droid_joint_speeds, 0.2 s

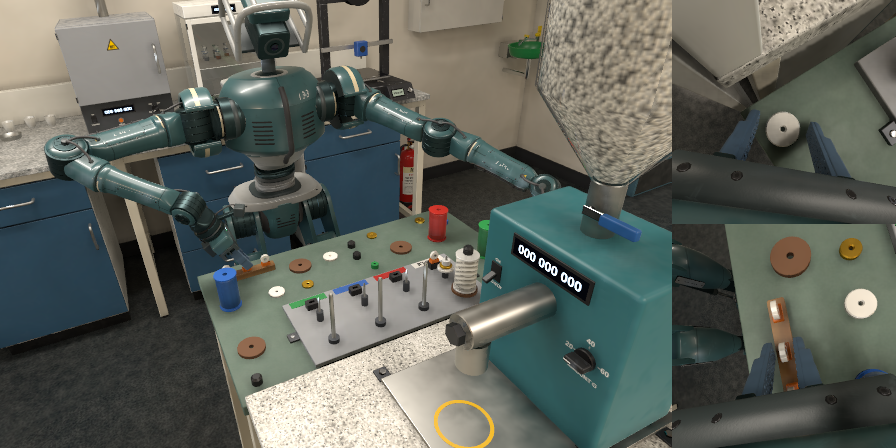R joints 97 76 -122 130 -83 46 -47, 311 -200 44, -1 50 -86, 100 1 -1, 23. L joints 77 29 -101 9 -45 65 -75, 663 410 16, 36 -35 -87, -70 -71 0, 56. Torso joints 410. Base. Camera 1327 -368 709, -80 33 -50, 41 91 -5

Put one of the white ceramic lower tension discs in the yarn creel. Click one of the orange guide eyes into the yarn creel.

[0.00, -0.01, 0.00, 0.00, 0.00, 0.00, 0.00, 0.79, -0.01, -0.04, 0.02, -0.09, 0.01, 0.03, -0.04, 0.49, 0.000, 0.000, 0.000, 0.00]
